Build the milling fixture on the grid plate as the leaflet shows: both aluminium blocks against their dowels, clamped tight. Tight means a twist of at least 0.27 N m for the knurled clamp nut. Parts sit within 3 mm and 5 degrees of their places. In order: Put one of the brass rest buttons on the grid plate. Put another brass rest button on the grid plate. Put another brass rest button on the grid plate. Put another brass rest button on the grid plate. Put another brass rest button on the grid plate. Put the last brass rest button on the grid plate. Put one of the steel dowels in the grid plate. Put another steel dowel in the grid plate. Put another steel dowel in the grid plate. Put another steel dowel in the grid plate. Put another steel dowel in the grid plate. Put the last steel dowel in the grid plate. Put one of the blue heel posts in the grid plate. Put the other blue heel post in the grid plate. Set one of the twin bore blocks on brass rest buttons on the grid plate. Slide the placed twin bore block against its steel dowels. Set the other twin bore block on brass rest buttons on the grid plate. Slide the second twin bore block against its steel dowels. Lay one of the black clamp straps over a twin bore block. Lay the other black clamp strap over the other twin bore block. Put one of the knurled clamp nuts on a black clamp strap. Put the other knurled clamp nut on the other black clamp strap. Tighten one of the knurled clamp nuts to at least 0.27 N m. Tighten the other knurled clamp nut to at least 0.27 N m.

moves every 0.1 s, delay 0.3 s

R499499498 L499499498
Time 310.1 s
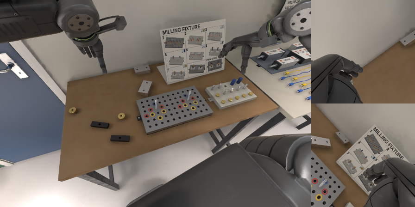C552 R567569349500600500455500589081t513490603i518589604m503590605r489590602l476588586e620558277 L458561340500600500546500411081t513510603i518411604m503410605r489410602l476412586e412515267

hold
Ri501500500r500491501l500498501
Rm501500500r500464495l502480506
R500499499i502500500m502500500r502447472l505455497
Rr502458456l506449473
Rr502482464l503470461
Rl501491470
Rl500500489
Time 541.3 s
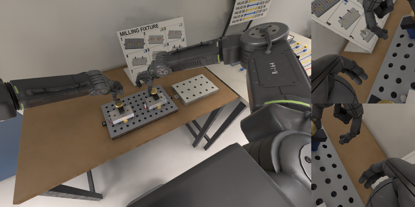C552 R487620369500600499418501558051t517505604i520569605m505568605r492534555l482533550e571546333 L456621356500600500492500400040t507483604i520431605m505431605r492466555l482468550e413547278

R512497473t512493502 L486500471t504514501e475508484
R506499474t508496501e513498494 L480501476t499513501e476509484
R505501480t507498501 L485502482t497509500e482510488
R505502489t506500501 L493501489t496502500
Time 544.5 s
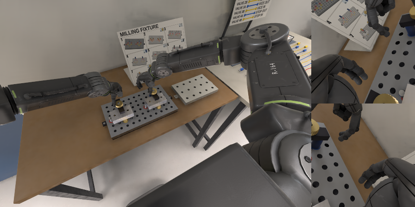C552 R488621370500600499418501557052t520504604i520569605m505568605r492534555l482533550e571546333 L456622355500600500491500400061t507504603i520431605m505431605r492466555l482468550e412549277

R519500480t490492501 L498500473t514504502
R508501474t491483502 L486501479t513514504
R495501474t496476503 L480501489t513523506
R485501478t503471504 L479502500t511532507
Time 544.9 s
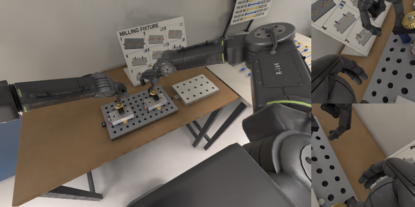C553 R493621371500600500418500557029t518527602i520569605m505568605r492534555l482533550e575545329 L461621351500600500491500400028t503471600i520431605m505431605r492466555l482468550e412547276

R479501487t510469504 L485502509t506539507
R479501497t518469503 L493502514t501543505
R485501507t525471503 L505503513t498544502
R494501512t532476503 L515505507t494541498
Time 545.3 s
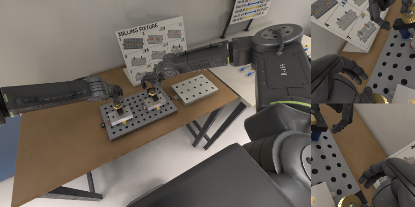C553 R493621366500600500418500557030t495526600i520569605m505568605r492534555l482533550e576545328 L456621348500600500491500400020t520464598i520431605m505431605r492466555l482468550e407546272

R506501512t538483502 L521505496t491537496
R515501507t536490501e505500498 L522506485t490533494
R521501497t531495500 L516506475t494530494e500501500
R521501485t526498499 L506506468t498529494
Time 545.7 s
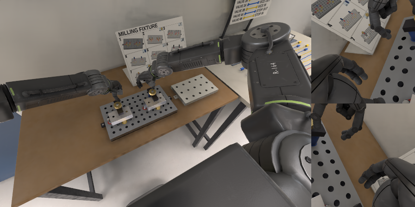C553 R488621369500600500417500556052t493503601i520569605m505568605r492534555l482533550e570545330 L456620355501600500492500400043t523486605i520431605m505431605r492466555l482468550e411547275

R517500474t520499498 L493505465t504530495
R512500468t518497498 L485506466t507534497
R509501469 L485506469t508538499
R506499475t517493499 L489505473t506542500
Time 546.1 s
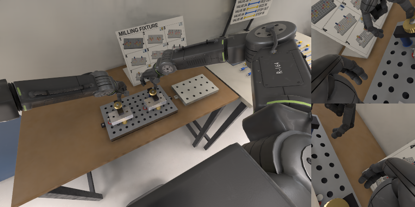C553 R493621371500600500417500556051t512505604i520569605m505568605r492534555l482533550e574544328 L461620351500600500491500400035t507478604i520431605m505431605r492466555l482468550e412546274

Rt495503501 L494505479t503547503
Rt486507502 Lt501551505
Rt487507501 Lt501542503
R500502502 Lt498517500
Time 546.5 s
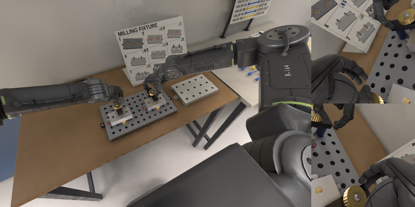C553 R496622364500600500418500557054t528502603i520569605m505568605r492534555l482533550e579545326 L457621345500600501492501400013t518457596i520431605m505431605r492466555l482468550e406546270

Lt495493502
Lt494487502
Lt495490501
L500497496t498494500
